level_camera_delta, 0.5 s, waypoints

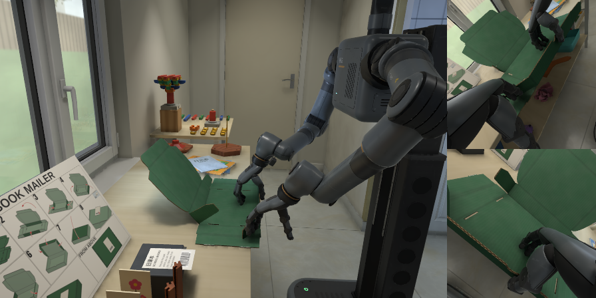R 115 514 1055, 24 97 -2, -97 24 2, 61, tips 17 9 124, 27 89 124, 6 82 124, -15 78 121. L 151 500 806, 7 100 -5, 85 -9 -51, 96, tips 17 11 122, 29 -105 124, 6 -104 125, -18 -105 121. Base. Camera 1242, 0 29 96, 100 -1 0

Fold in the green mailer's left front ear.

R508514501501499494485t500502500i499494501m500500500r500500500 L473497560500500500500t500500500i500499500m500499500r500500500 B500500500
